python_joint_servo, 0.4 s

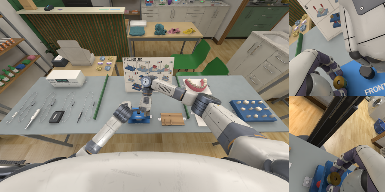R joints 55 13 -75 73 90 -100 -112, 431 -21 95, 0 0 -100, -99 17 0, 23, tips 15 27 125, 24 65 126, 6 64 126, -10 40 66, -21 39 59. L joints 4 17 -38 122 -12 -89 49, 428 104 96, 0 -1 -100, -99 -17 0, 23, tips 15 -28 124, 24 -66 125, 6 -66 125, -10 -40 66, -21 -39 60. Torso joints 871. Base. Head 0 54. Camera 122 0 713, 58 0 -81, 0 -100 0
right.servo_j([0.962, 0.224, -1.304, 1.273, 1.574, -1.752, -1.946])
right.gripper.move(0.023)
right.move_thumb(0.015, 0.027, 0.125)
right.move_index(0.024, 0.065, 0.126)
right.move_middle(0.006, 0.064, 0.126)
right.move_ring(-0.010, 0.040, 0.066)
right.move_little(-0.021, 0.039, 0.059)
left.servo_j([0.063, 0.299, -0.666, 2.121, -0.217, -1.559, 0.862])
left.gripper.move(0.023)
left.move_thumb(0.015, -0.028, 0.124)
left.move_index(0.024, -0.066, 0.125)
left.move_middle(0.006, -0.066, 0.125)
left.move_ring(-0.010, -0.040, 0.066)
left.move_little(-0.021, -0.039, 0.060)
torso.move(0.871)
base.move(0.000, 0.000, 0.000)
head.move(0.002, 0.949)

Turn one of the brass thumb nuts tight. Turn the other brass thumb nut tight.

right.servo_j([0.893, 0.313, -1.216, 1.371, 1.568, -1.604, -1.659])
right.gripper.move(0.005)
right.move_thumb(0.016, 0.042, 0.121)
right.move_index(0.023, 0.056, 0.123)
right.move_middle(0.006, 0.056, 0.123)
right.move_ring(-0.010, 0.040, 0.063)
right.move_little(-0.021, 0.039, 0.056)
left.servo_j([0.099, 0.450, -0.669, 2.144, 0.053, -1.379, 0.626])
left.gripper.move(0.006)
left.move_thumb(0.015, -0.039, 0.122)
left.move_index(0.023, -0.061, 0.124)
left.move_middle(0.007, -0.062, 0.123)
left.move_ring(-0.010, -0.041, 0.064)
left.move_little(-0.021, -0.040, 0.058)
head.move(0.003, 0.948)
